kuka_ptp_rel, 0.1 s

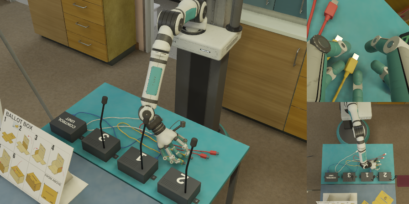R joints -10 69 76 -114 -51 155, 661 284 818, -1 72 -69, 95 -20 -22, 47, tips 0 -31 146, 30 -10 146, 19 25 146, -19 26 146, -30 -10 146. Torso joints 741. Base. Camera 1689 801 2053, -65 -42 -63, -54 84 -1

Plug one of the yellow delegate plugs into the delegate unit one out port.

PTP_REL {A1 -0.01, A2 0.28, A3 -0.26, A4 0.02, A5 0.01, A6 -0.02}
GRIP(44.8)
SET_thumb({thumb_x 0.0, thumb_y 1.2, thumb_z 0.2})
SET_index({index_x -1.0, index_y 0.5, index_z -0.5})
SET_middle({middle_x -1.6, middle_y -1.5, middle_z -0.3})
SET_ring({ring_x 1.0, ring_y -0.4, ring_z -0.6})
SET_little({little_x 1.6, little_y 0.4, little_z -0.5})
